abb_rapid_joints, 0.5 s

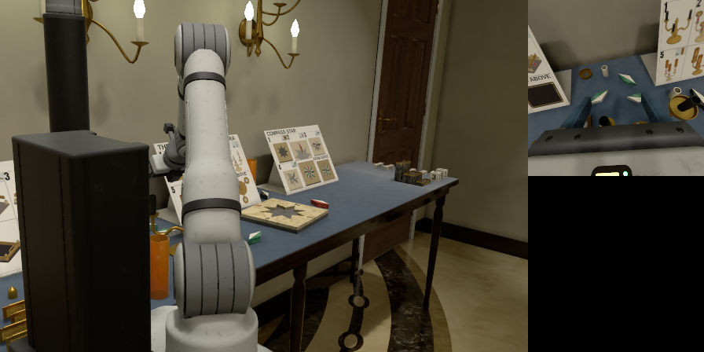R joints -53 29 101 85 21 76, 410 597 995, 13 76 -63, 99 -16 1, 84. Torso joints 449. Base. Camera -403 -476 1333, 75 62 -23, 65 -76 4
MoveAbsJ [-53.0,29.4,101.3,85.2,21.0,76.2], vmax, fine, tool0;
g_MoveTo 83.9;
Set_torso [449.3];
Set_base [0.0,0.0,0.0];

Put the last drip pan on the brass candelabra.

MoveAbsJ [-61.5,41.1,87.3,82.8,19.9,80.6], vmax, fine, tool0;
